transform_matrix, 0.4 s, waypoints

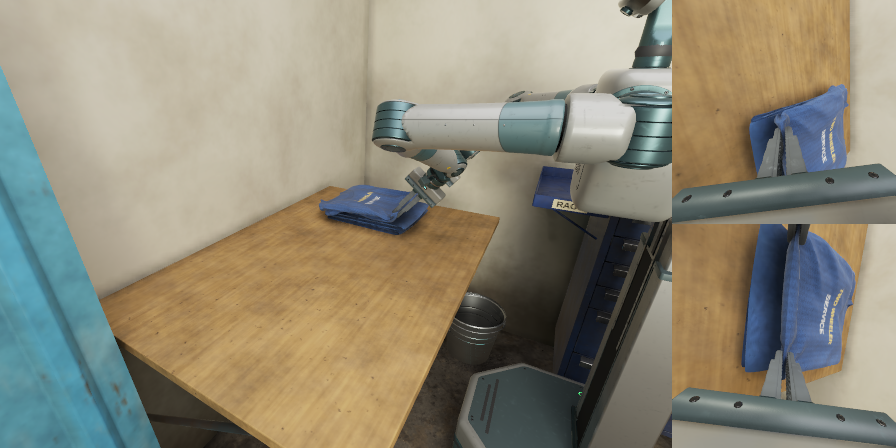R 607 -271 79, 64 10 -77, 77 -2 64, 7. L 603 -65 77, 64 -7 -77, 77 -2 64, 6. Base. Camera 212 1016 538, 47 -78 -41, -86 -51 -1
right matrix: -0.045 0.771 0.636 0.607 0.995 -0.023 0.098 -0.271 0.090 0.637 -0.766 0.079; gripper: 0.007
left matrix: 0.061 0.769 0.636 0.603 0.997 -0.017 -0.074 -0.065 -0.047 0.639 -0.768 0.077; gripper: 0.006
base: 0.000 0.000 0.000

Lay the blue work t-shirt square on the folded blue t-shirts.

right matrix: -0.045 0.774 0.632 0.601 0.995 -0.023 0.100 -0.272 0.092 0.633 -0.769 0.076; gripper: 0.004
left matrix: 0.060 0.773 0.631 0.598 0.997 -0.014 -0.078 -0.065 -0.052 0.634 -0.772 0.074; gripper: 0.004
